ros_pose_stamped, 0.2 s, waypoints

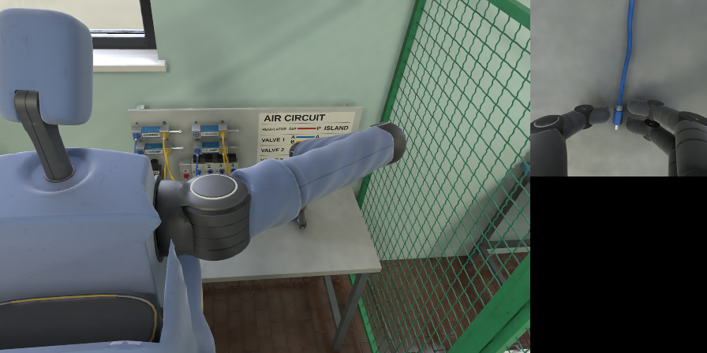R 673 -587 10, -1 -14 -99, 100 0 -1, 23, tips 0 -23 159, 15 22 160, -15 22 160. Base. Camera -428 -253 1289, 73 -11 -68, -11 -99 5
pose: {position: {x: 0.6725, y: -0.5866, z: 0.0099}, orientation: {x: 0.704, y: 0.707, z: -0.053, w: 0.045}}
gripper: {position: 0.0231}
thumb: {thumb_x: 0.0000, thumb_y: -0.0235, thumb_z: 0.1586}
index: {index_x: 0.0152, index_y: 0.0223, index_z: 0.1600}
middle: {middle_x: -0.0152, middle_y: 0.0220, middle_z: 0.1601}
base: {forward: 0.0000, left: 0.0000, turn_left: 0.000}

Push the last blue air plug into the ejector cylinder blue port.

pose: {position: {x: 0.6721, y: -0.5857, z: 0.0001}, orientation: {x: 0.703, y: 0.708, z: -0.052, w: 0.046}}
thumb: {thumb_x: 0.0000, thumb_y: -0.0234, thumb_z: 0.1586}
index: {index_x: 0.0152, index_y: 0.0222, index_z: 0.1600}
middle: {middle_x: -0.0152, middle_y: 0.0218, middle_z: 0.1602}
